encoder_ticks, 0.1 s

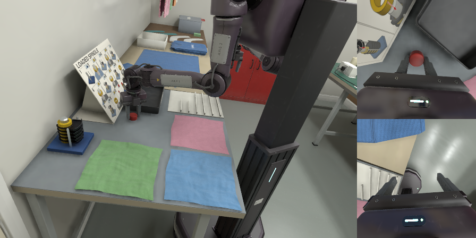R joints 14 -9 17 87 -57 -105 41, 494 -213 148, 0 0 -100, 0 -100 0, 110. L joints -5 -6 40 90 4 -82 -40, 329 438 21, 1 0 -100, 7 -100 0, 38. Torso joints 900. Base. Camera -538 678 606, 73 -41 -55, -42 -90 12
2212,1948,2241,3036,1402,855,2517,110,1985,1982,2498,3070,2092,1120,1598,38,900,0,0,2048

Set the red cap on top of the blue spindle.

2212,1948,2241,3036,1402,855,2517,110,1981,1981,2497,3095,2092,1100,1598,29,900,0,0,2048
